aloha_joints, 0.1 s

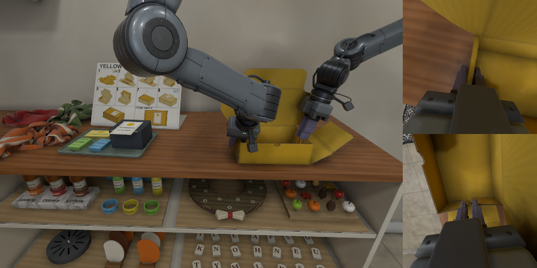R joints 39 40 -99 107 -39 -37 41, 231 -96 72, -1 25 -97, 100 4 0, 14. L joints -25 16 -53 96 56 -35 5, 230 130 38, 55 14 -82, 3 -99 -15, 20. Torso joints 697. Base. Camera -456 219 383, 91 4 -41, 4 -100 -1
[-0.444, 0.281, -0.921, 1.673, 0.972, -0.611, 0.089, 0.21, 0.689, 0.700, -1.735, 1.865, -0.687, -0.653, 0.724, 0.15, 0.697, 0.000, 0.000, 0.000]

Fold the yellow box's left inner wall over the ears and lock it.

[-0.446, 0.285, -0.918, 1.675, 0.983, -0.612, 0.081, 0.08, 0.684, 0.692, -1.739, 1.847, -0.687, -0.655, 0.725, 0.18, 0.696, 0.000, 0.000, 0.000]
